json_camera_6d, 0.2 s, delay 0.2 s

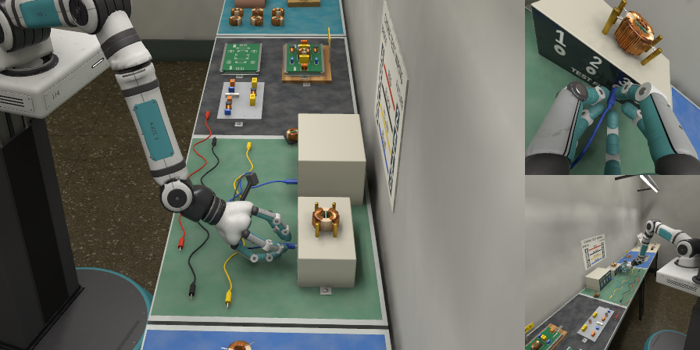R 37 148 1560, 86 44 26, -19 75 -64, 27, tips 0 -21 146, 20 -7 147, 13 18 146, -13 18 146, -21 -7 147. Base. Camera 1037, -1 -83 -55
{"arm": {"position": [0.037, 0.148, 1.560], "rotation": [0.473, -0.497, -0.727, -0.194, 0.746, -0.637], "gripper": 0.027, "thumb": [0.000, -0.021, 0.146], "index": [0.020, -0.007, 0.147], "middle": [0.013, 0.018, 0.146], "ring": [-0.013, 0.018, 0.146], "little": [-0.021, -0.007, 0.147]}, "base": [0.000, 0.000, 0.000]}

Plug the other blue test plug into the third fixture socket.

{"arm": {"position": [0.036, 0.151, 1.562], "rotation": [0.454, -0.509, -0.732, -0.186, 0.749, -0.636], "gripper": 0.028, "thumb": [0.000, -0.021, 0.146], "index": [0.021, -0.007, 0.147], "middle": [0.012, 0.017, 0.146], "ring": [-0.013, 0.018, 0.147], "little": [-0.021, -0.006, 0.147]}, "base": [0.000, 0.000, 0.000]}
